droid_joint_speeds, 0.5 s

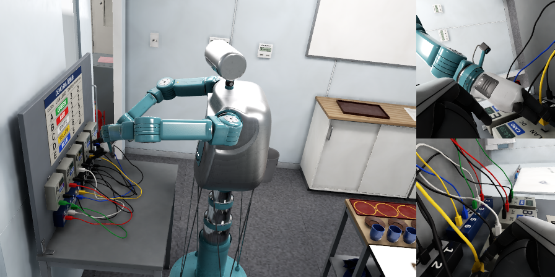R joints 81 21 -109 72 44 -12 -14, 626 -36 181, 72 -2 -70, 3 100 0, 3, tips 15 35 125, 16 60 125, 7 45 62. L joints 101 24 -122 82 10 12 19, 596 4 292, 75 -32 -58, 39 92 0, 14, tips 15 -27 124, 15 -67 126, 6 -44 74. Torso joints 419. Base. Camera 166 1502 1138, -4 -89 -46, -99 -1 10

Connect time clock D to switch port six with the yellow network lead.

[0.12, -0.08, -0.24, -0.12, 0.20, 0.19, -0.03, 1.00, 0.000, 0.000, 0.000, 0.000, 0.000, 0.000, 0.000, 0.000, 0.000, 0.00, 0.00, 0.00, -0.01, 0.00, 0.00, 0.00, 0.86, 0.000, 0.000, 0.000, 0.000, 0.000, 0.000, 0.000, 0.000, 0.000, 0.000, 0.000, 0.000, 0.000]
